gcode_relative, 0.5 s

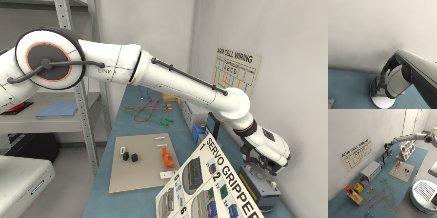R 891 272 100, 10 18 -98, 98 -19 7, 0, tips 25 54 155, 26 76 157, 9 62 97, -14 59 86, -31 57 78. Base. Camera 581 -190 518, -7 90 -44, 100 9 4

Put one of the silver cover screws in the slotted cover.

G91 G1 X0.6 Y1.0 Z-4.7 A0.4 B0.2 C0.0 S0.0
M100 (middle) 0.4 -0.2 1.2
M100 (ring) 0.1 -0.1 1.1
